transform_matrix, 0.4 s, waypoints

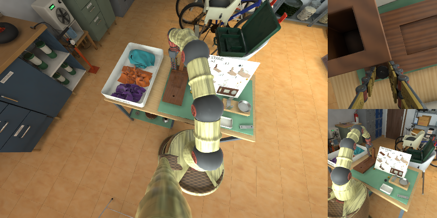R 772 166 885, -3 -14 -99, -92 39 -2, 29. Base. Camera 36 199 1678, 36 3 -93, 9 -100 0
matrix: -0.392 -0.919 -0.032 0.772 -0.910 0.392 -0.135 0.166 0.137 -0.024 -0.990 0.885; gripper: 0.029
base: 0.000 0.000 0.000

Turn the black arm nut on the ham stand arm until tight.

matrix: -0.973 -0.230 -0.026 0.774 -0.224 0.965 -0.134 0.167 0.056 -0.125 -0.991 0.884; gripper: 0.026
